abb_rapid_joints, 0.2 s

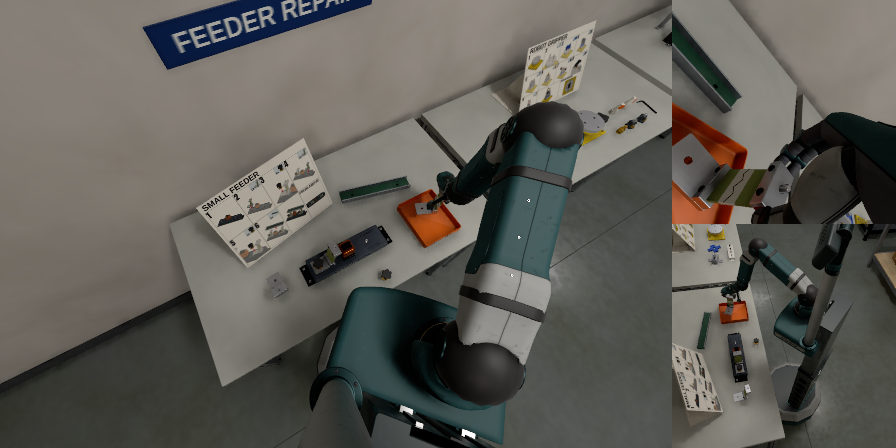R joints 0 62 104 -27 -30, 623 -7 1007, 13 -30 -94, 92 40 0, 44, tips 16 16 125, 22 75 126, 5 75 125. Torso joints 936. Base. Head 19 65. Camera -2 192 1866, 41 14 -90, 32 -95 0
MoveAbsJ [0.3,62.4,103.9,-27.3,-30.1], vmax, fine, tool0;
g_MoveTo 44.0;
Set_thumb [15.7,15.9,124.5];
Set_index [21.9,74.6,125.7];
Set_middle [4.6,75.1,125.4];
Set_torso [936.4];
Set_base [0.0,0.0,0.0];
Set_head [18.7,64.7];

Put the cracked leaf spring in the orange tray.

MoveAbsJ [0.2,65.9,101.7,-28.6,-30.0], vmax, fine, tool0;
g_MoveTo 29.2;
Set_thumb [17.4,45.1,117.3];
Set_index [20.8,55.3,121.2];
Set_middle [4.7,63.8,122.4];
